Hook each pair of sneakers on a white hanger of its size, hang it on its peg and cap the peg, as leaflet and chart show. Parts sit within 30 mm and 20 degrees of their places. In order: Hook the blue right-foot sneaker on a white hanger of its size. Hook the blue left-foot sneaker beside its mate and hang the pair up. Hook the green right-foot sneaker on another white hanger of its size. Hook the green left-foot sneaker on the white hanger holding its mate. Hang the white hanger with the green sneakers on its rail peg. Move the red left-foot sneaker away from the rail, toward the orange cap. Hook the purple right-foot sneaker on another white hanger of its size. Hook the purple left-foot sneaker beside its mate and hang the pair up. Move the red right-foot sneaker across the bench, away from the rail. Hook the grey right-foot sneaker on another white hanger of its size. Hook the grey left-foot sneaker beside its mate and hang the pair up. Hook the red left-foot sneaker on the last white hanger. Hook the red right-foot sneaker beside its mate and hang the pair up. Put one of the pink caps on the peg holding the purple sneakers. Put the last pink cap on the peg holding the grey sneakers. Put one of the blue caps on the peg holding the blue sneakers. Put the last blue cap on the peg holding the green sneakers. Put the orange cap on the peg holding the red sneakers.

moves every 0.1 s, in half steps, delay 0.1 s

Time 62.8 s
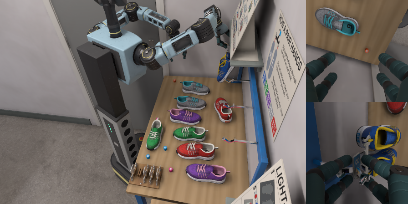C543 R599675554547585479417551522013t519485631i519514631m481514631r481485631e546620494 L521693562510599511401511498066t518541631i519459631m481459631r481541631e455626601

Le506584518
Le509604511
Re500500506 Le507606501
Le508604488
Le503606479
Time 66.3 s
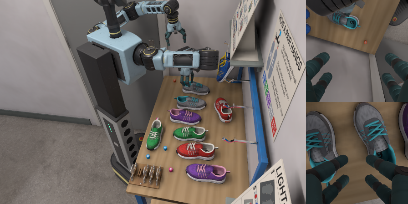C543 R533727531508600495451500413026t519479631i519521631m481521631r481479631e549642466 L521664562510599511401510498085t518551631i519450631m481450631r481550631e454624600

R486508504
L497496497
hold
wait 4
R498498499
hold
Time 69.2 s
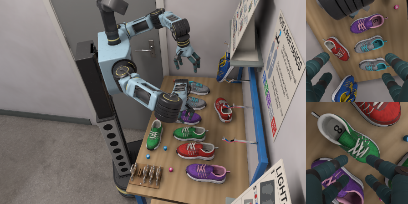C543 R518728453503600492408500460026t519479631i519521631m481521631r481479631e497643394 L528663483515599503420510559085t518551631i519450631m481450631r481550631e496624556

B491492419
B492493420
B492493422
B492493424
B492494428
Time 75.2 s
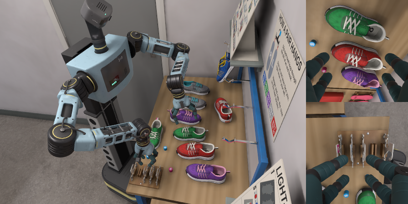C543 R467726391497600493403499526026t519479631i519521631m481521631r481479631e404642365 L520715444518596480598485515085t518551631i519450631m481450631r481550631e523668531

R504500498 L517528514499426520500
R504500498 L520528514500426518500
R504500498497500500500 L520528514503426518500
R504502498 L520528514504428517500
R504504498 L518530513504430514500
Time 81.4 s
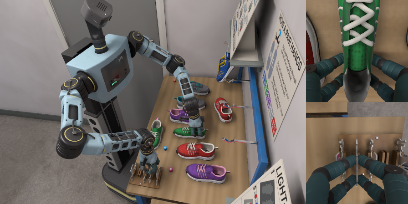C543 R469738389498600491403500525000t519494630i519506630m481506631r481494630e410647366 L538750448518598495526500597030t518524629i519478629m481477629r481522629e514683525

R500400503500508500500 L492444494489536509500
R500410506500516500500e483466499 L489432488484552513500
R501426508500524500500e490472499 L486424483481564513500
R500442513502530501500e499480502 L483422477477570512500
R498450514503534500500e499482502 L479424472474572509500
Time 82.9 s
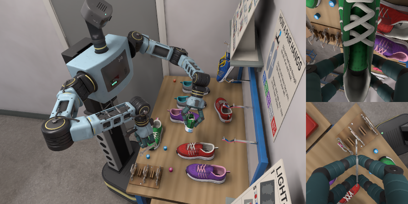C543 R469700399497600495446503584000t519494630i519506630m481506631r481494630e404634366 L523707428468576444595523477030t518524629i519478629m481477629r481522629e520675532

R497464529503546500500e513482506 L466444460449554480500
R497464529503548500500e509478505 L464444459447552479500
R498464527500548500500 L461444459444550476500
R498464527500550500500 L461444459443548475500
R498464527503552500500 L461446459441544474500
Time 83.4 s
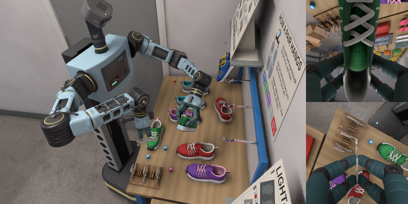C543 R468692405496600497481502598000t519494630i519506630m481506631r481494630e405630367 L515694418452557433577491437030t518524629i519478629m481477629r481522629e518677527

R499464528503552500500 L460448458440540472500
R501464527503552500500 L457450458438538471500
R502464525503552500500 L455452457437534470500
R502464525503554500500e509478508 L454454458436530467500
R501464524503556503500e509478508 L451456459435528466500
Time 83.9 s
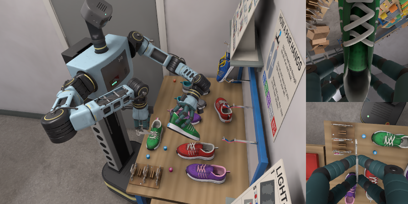C543 R469684411496600501522500598000t519494630i519506630m481506631r481494630e407626368 L506682408441536428549444433030t518524629i519478629m481477629r481522629e514681519

R502462523503556503500e508476509 L450458460435524466500
R503462521503554503500 L450462460433522467500
R504462520503554500500 L450470463436518467500
R506464518503552500500 L450476466438514468500
R505466515503546503500 L452486473444510471500
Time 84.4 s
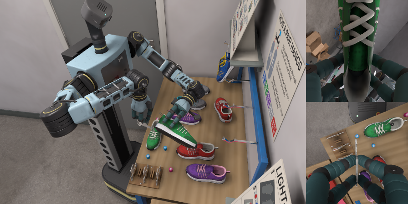C543 R470676415496600505561499579000t519494630i519506630m481506631r481494630e409621370 L495673398434515426519408465030t518524629i519478629m481477629r481522629e508685509

R502470513503540503500t500524486i500464471m500462470r500535471 L454494480450506476500
R504474508502532501500 L463502487462504480500
R502478507502526501500 L471506494470502485500
R500482506502518501500 L477508499479502490500
R500486503502512501500 L483508501487500494500
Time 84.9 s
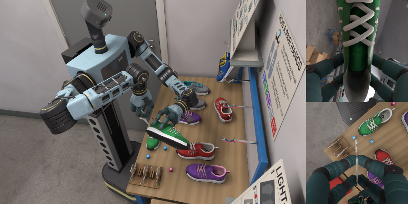C543 R470670417496600508580499560000t519494630i519506630m481506631r481494630e409619371 L486673394432502427502400496030t518524629i519478629m481477629r481522629e500690505

R500492503500506500500 L487506502
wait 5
L499498504
hold
hold
L499500504
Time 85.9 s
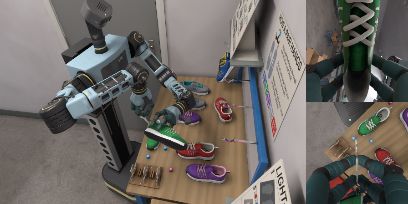C543 R471669417496600508582499557000t519494630i519506630m481506631r481494630e409618371 L484674394432500427500400500030t518524629i519478629m481477629r481522629e498692505

L499502504499500502500t501482494i499530485m499531485r499470485
L498504506497500503500
L496504505
L497504503497498503500
L497502503
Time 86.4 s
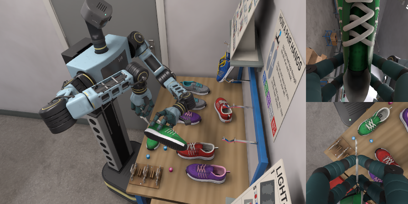C543 R471669417496600508582499557000t519494630i519506630m481506631r481494630e409618371 L484675394432498427502400501030t519524629i519478629m481477629r481522629e498693506

Rt500523486i500464470
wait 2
L497502503
hold
L497504503
L499504502
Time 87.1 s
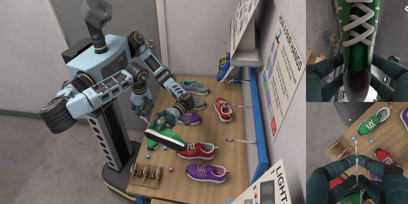C543 R471669417496600508582499557000t519494630i519506630m481506631r481494630e409618371 L484676394433498426503400501030t519524629i519478629m481477629r481522629e497693506

L499506504
L499506504
L499506504
L499504504
hold
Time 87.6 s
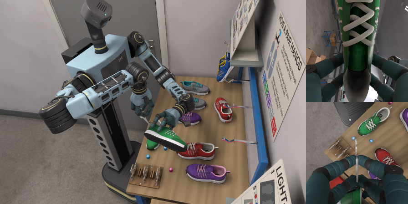C543 R471669417496600508582499557000t519494630i519506630m481506631r481494630e409618371 L484677394433497426503400501030t519524629i519478629m481477629r481522629e496694506

hold
hold
L497504503501500498500
L497510503
L497514503
Rt500523487r500536470 L497516503
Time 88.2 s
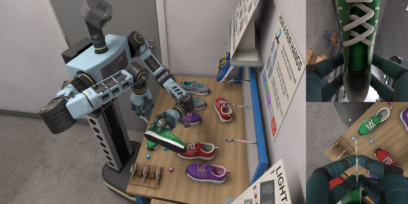C543 R471669417496600508582499557000t519494630i519506630m481506631r481494630e409618371 L484679394433498426502400500030t519524629i519478629m481477629r481522629e496694506

L497516503
L499516502502500501500
L500516503508500506500
L500520503517502511500
L498526506532502522500
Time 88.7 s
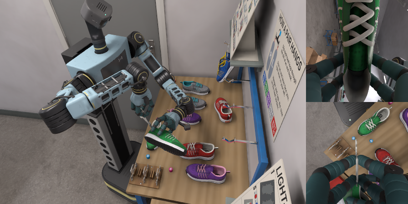C543 R471669417496600508582499557000t519494630i519506630m481506631r481494630e409618371 L484683394433499426505400497030t519524629i519478629m481477629r481522629e496695506

L495530506545502530500
L494532510557500538500
L491534513563500543500
L488534521566502546500
L485532524568502547500
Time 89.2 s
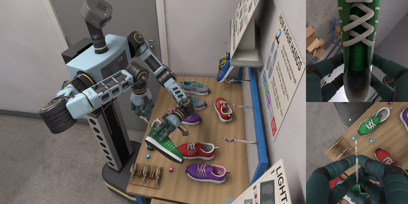C543 R471669417496600508582499557000t519494630i519506630m481506631r481494630e409618371 L482691395431509429530414460030t519524629i519478629m481477629r481522629e498694508

L482528527566502546500
L481522529565502544500e509494505
L481520529560504541500
L481514529557502538500
L482510527551502533500
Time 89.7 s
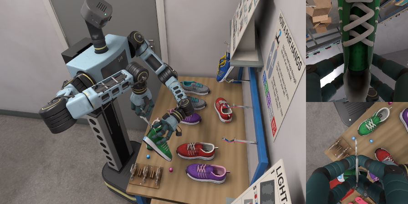C543 R471669417496600508582499557000t519494630i519506630m481506631r481494630e409618371 L478697401425518437552459425030t519524629i519478629m481477629r481522629e501692510

L484506525545502530500
L488504521535502524500
L489502517526502519500t500486496i500524490m500524490r500476490
L492500509517502511500t500495499i500508498m500509498r500492498
L495498506t500501500i500499500m500499500r500501500
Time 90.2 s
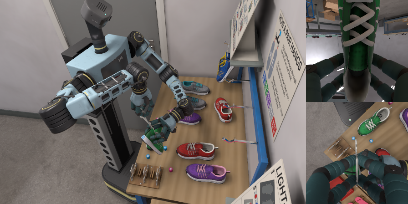C543 R471669417496600508582499557000t519494630i519506630m481506631r481494630e409618371 L475699405420520444556494418031t518524629i519478629m481477629r481522629e503691511

Lt500503500i500497500m500497500r500503500
Lt500504500i500496500m500496500r500504500
Lt500515501i500485500m500485500r500516500
Lt500517501i500482500m500483500r500518500
Lt500510501i500487501m500488501r500512501
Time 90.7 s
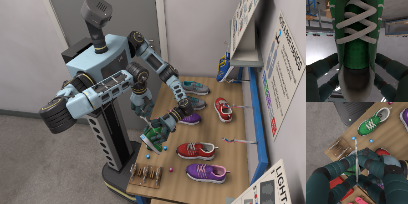C543 R471669417496600508582499557000t519494630i519506630m481506631r481494630e409618371 L475699406419521445556496417053t518536630i519467630m481467630r481533630e503691511

Rt500522488i500464469 Lt500502501i500495501m500495501
hold
Li500501500
hold
hold
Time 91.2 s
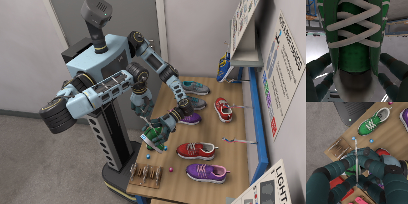C543 R471669417496600508582499557000t519494630i519506630m481506631r481494630e409618371 L475699406419521445556496417066t518541631i519458631m481458631r481542631e503691511

L500498503
R499498502 L505498507
L511496512
L523492519
L536488528
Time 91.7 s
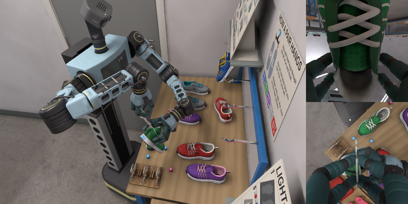C543 R471669417496600508582499557000t519494630i519506630m481506631r481494630e409618371 L476698407419521445556496417066t518541631i519459631m481458631r481542631e503691512

R500498503 L552484541500500497500
R504498501 L559486550501504493500
R514498496 L559498563501514477500
R522500490e512494505 L548512573501526459500t500506500i500494500m500494500r500506500
R524500487 L533526578500540448500t500510500i500490500m500491500r500509500
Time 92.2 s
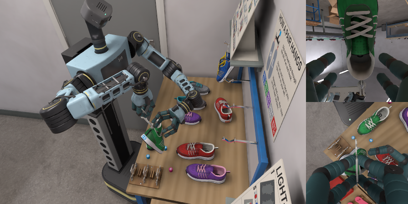C543 R472669416496600508582499557000t519494630i519506630m481506631r481494630e410618371 L488697417419528448552492415066t518541631i519459631m481458631r481542631e508688518

R522498487 L519536576497550445500t500508500
R518496489 L506540570493558447500i500495500
R516498490501500498500 L497540563489564451500
R514498493 L491538558487568457500
R511498493500502497500 L484536552483570462500
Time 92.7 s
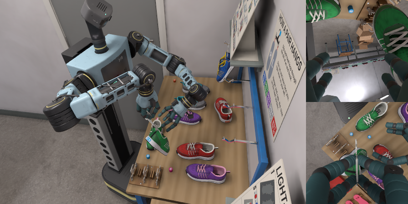C543 R477669413496600509582498557000t519494630i519506630m481506631r481494630e412618372 L491706433422558478508473404084t518550631i519450631m481450631r481550631e515681520

R511498493 L481534547479570463500
R510498495 L478530544476570466500
R511498496 L476528540475568468500
R511498496 L475526539473568470500
R511498496501500498500 L473524535471568470500
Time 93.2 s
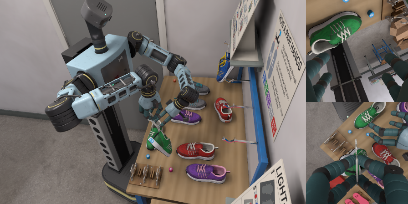C543 R480669411497600509583498556000t519494630i519506630m481506631r481494630e413618372 L488714443436576504451463421084t518550631i519450631m481450631r481550631e516678517

R510498495 L472524534471568470500
R510498495 L468522531471566470500
R510498495 L467522530472564468500
R511498496 L468522528475564468500
R511498496500500497500 L468522525476564466500
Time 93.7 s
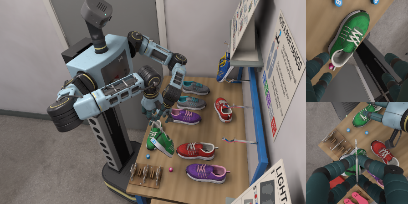C543 R483669409497599510583497556000t519494630i519506630m481506631r481494630e415619372 L482720450461591512412467467084t518550631i519450631m481450631r481550631e517677519

R511498496 L471520522478560468500e500500497
R512498495 L470520519481554470500
R512498495 L474520518486546473500
R511498496 L480522514489538475500
R511498496 L487522512491530479500
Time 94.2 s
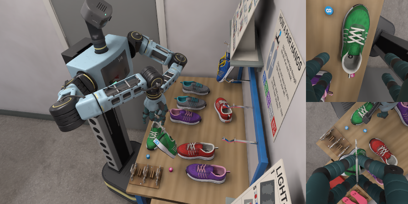C543 R486669408498599510583496556000t519494630i519506630m481506631r481494630e416619372 L476725455489599508401488512084t518550631i519450631m481450631r481550631e517677518

R508498496 L491520511493524484500
R507498498 L495516509496518489500
L499512507498512493500
R502498501 L499506504498506496500
hold
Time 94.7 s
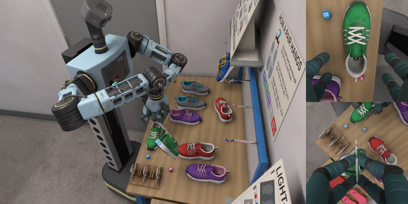C543 R488669407498599510583496556000t519494630i519506630m481506631r481494630e418619373 L475729456501600505404499528084t518550631i519450631m481450631r481550631e517676517

hold
hold
Rr500536469e503492500 L500506506e497492503
L501514508e496496507
L504528517504500498500
L506542524508500496500
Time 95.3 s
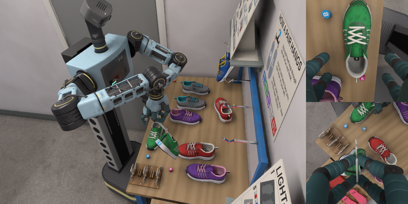C543 R488669407498600510583496556000t519494630i519506630m481506631r481494630e418618373 L475730457501600505404500528084t518550631i519450631m481450631r481550631e516676518

L508554531514500496500
L510562532517500496500
L508564528515500495500
L506562521511500496500
L503554515507500498500
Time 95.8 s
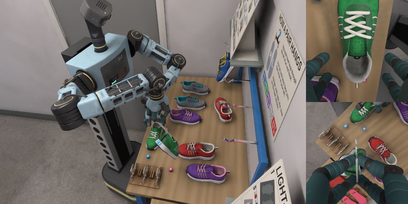C543 R488669407498600510583496556000t519494630i519506630m481506631r481494630e418618373 L478742462504599515404500528084t518550631i519450631m481450631r481550631e515679519

L501544511504500498500t500496500i500505500m500504500r500495500
L501530508
L499520504t500496500i500505500m500504500r500494500
Lt500496500i500505500m500504500r500495500
Lt500499500i500502500m500501500r500498500
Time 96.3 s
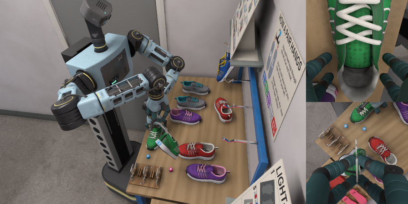C543 R488669407498600510583496556000t519494630i519506630m481506631r481494630e418618373 L478752465505598519404500528076t518546631i519454631m481453631r481546631e513681519

L499500502t500492500i500514500m500513500r500487500
Lt500496500i500505500m500504500r500495500
Lt500489500i500512500m500511500r500488500
Lt500488500i500512500m500512500r500488500
Lt500488500i500512500r500488500
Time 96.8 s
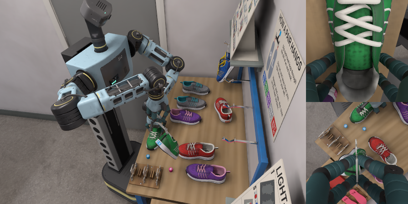C543 R488669407498600510583496556000t519494630i519506630m481506631r481494630e418618373 L478752465505598518404500528059t518539631i519464631m481461631r481537631e513681519

Lt500501500i500499500m500508500r500502500
Lt500490497i500518496m500516496r500483496
Lt500478494i500534489m500532489r500467489
Lt500469489i500544481m500541481r500455480
Lt500472490
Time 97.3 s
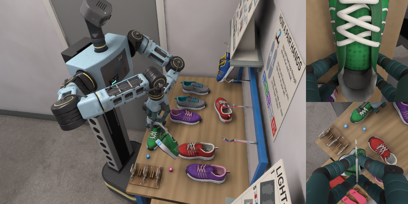C543 R488669407498599510583496556000t519494630i519506630m481506631r481494630e418618373 L478752465505598518404500528045t518530630i519469631m481471631r481530631e513681519

Lt500475491r500461482
Lt500479493i500537483m500535484
Li500534484r500467484
Li500532484m500531485
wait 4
L500498500
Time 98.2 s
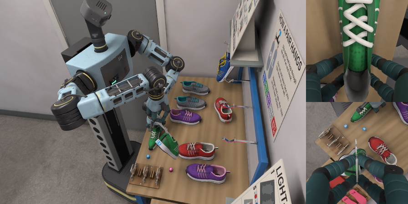C543 R488669407498600510583496556000t519494630i519506630m481506631r481494630e418618373 L478752464505598519404500528030t518523629i519477630m481478629r481523629e513682519

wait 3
L499488502
L499476502500498500500
L497456497502484504500
L495440493505468510500
L495428485510450516500
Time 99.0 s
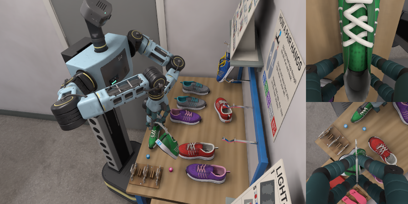C543 R488669407498600510583496556000t519494630i519506630m481506631r481494630e418618373 L478747464503598519403499523030t518523629i519477630m481478629r481523629e513680519

L494424479514438517500
L492426475520430517500
L491428474525428516500e505478473
Rt500521489m500462471r500536468 L492432472528428516500e512462468
L494436474530428515500e510464469
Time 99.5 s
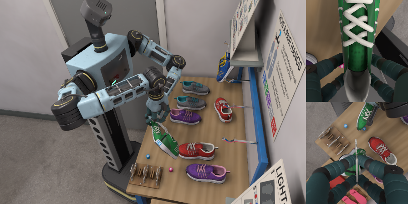C543 R488669407498600510583496556000t519494630i519506630m481506631r481494630e418618373 L476731459479593528405487472030t518523629i519477630m481478629r481523629e514678516

L495438475532428512500e509466474
L495440475535428511500e508468478
L497440476538430508500e504474477
L497442476538430508500e501482483
L497444476540430508500
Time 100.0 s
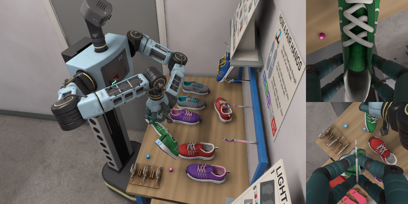C543 R488669407498600510583496556000t519494631i519506630m481506631r481494630e418618373 L474717453453582533436495423030t518523629i519477629m481478629r481523629e516670510

L497444476540432508500
L498444477543432508500
L498444480545434509500t501482494
L498444480543434511500
L498444480545436512500
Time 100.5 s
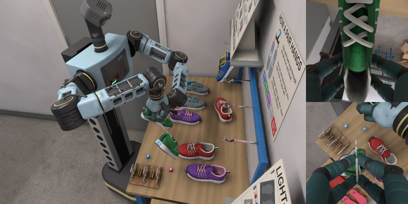C543 R488669407498599510583496556000t519494631i519506630m481506631r481494630e418618373 L474704447432568527484522404030t518523629i519477629m481478629r481523629e517668509

L498444480546436513500
L498444480547436516500
L501444480547438519500
L501444480547438522500
L501446480547440525500
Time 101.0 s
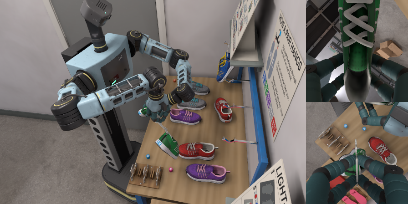C543 R488669407498599510583496556000t519494631i519506630m481506631r481494630e418618373 L473691441415552510525556421030t518523629i519478629m481479629r481523629e519667512

L500446479546442529500e505510531
L500448479547444534500e503516531
L500448479547448537500e501518533
L501452477546452542500
L499458476543456545500
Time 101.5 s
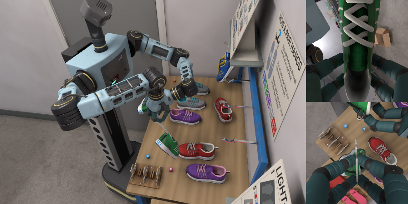C543 R488669407498599510583496556000t519494631i519506630m481506631r481494630e418618373 L473679435406531486534586462030t518523629i519478629m481479629r481523629e520668519

L498468475539462546500
L498478475533470544500
L497492476527478539500
L497502479521484531500
L496508483515490523500
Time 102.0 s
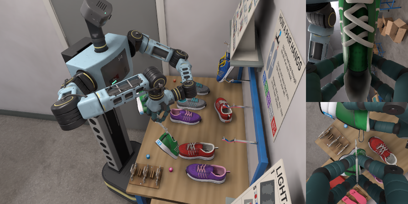C543 R488669407498600510583496556000t519494631i519506630m481506631r481494630e418618373 L473673429406506468509599494029t518523629i519478629m481479629r481523629e519673523

L495508488508494515500
L495506496
hold
L499500502
hold
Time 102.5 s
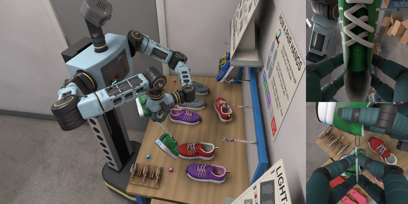C543 R488669407498600510583496556000t519494631i519506630m481506631r481494630e418618373 L473674426407500464500600499029t518523629i519478629m481479629r481523629e517676522

L499498502502500501500
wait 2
L496500502503500500500
L494502500503498500500
L496504499503498500500t500483494r499467483
L497504500
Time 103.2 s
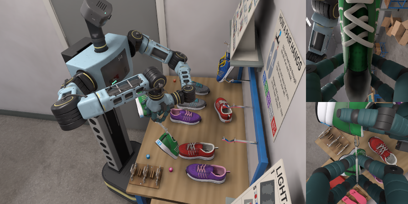C543 R488669407498600510583496556000t519494631i519506630m481506631r481494630e418618373 L472675426407500464500600501029t518523629i519478629m481479629r481523629e517676522

L499502502502500501500
hold
hold
hold
L497500503
L497502503
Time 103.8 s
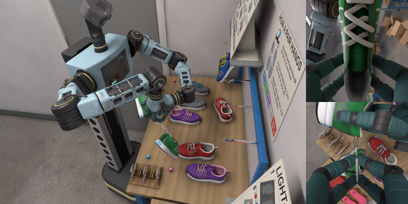C543 R488669407498600510583496556000t519494631i519506630m481506631r481494630e418618373 L472675426407500464499600502030t518523629i519478629m481479629r481523629e517676522

L497504503
L499506502
L499506502
Ri500464468m500462470r500536469 L499506502
L499506502
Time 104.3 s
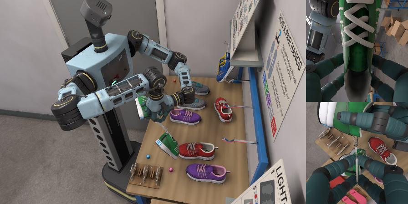C543 R488669407498600510583496556000t519494631i519506630m481506631r481494630e418618373 L472677426407500464499600502030t518523629i519478629m481479629r481523629e517677522

hold
hold
hold
L497502503
L499508504
L499514504
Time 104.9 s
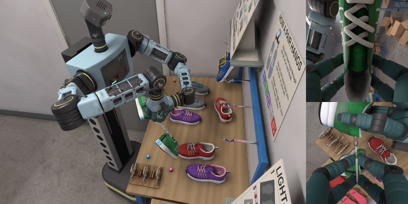C543 R488669407498600510583496556000t519494631i519506630m481506631r481494630e418618373 L472678426407500464499600502030t518523629i519478629m481478629r481523629e517677522

L499516502
L499516502
L497516503
L497518503492500494500
L497520503482500487500
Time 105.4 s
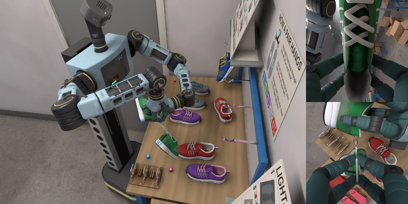C543 R488669407498600510583496556000t519494631i519506630m481506631r481494630e418618373 L472682426407500464499600502029t518523629i519478629m481479629r481523629e516678522

L499526502468500478500
L501530498456500468500
L504534495444500461500
L508536491437500454500
L510536488434500451500
